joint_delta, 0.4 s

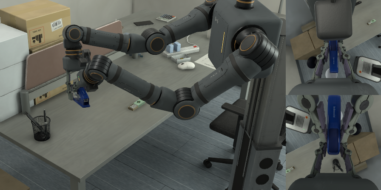R joints 62 -12 44 14 -103 -95, 653 -24 393, -3 33 -94, 94 32 8, 33. L joints 39 -9 83 34 -96 -58, 639 6 440, 29 -67 -68, -95 -32 -8, 26. Torso joints 893. Camera 640 1387 1196, -15 -86 -49, -99 14 4

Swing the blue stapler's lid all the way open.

R498498503495499500467 L525523547528442542475
